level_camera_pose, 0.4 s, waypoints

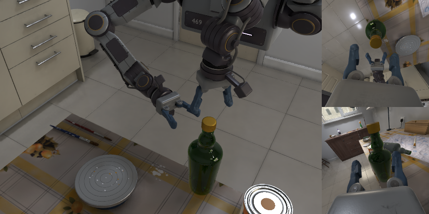R 65 584 641, 60 4 -80, -79 -4 -61, 72. L 117 470 562, 0 100 1, -96 0 -29, 72. Base. Camera 793, 0 65 76, 100 1 0
R516646410560504420421496439072 L529617391500600501404500471072 B500500500

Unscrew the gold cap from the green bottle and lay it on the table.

R530647389556500417417500444072 L529632390500600500400500507072
